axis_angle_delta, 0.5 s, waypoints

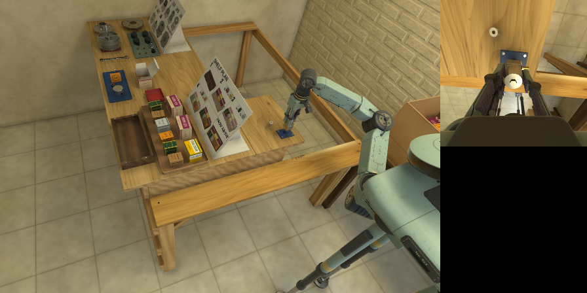R 728 16 104, 0 0 -100, 9 -100 0, 33. Base. Camera -7 819 1048, 56 -32 -77, -39 -92 10

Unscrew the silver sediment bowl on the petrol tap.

position: 0.0 0.0 0.1; rotation: 0.00 0.00 1.00 32.8; gripper: 0.0
base: 0.0 0.0 0.0
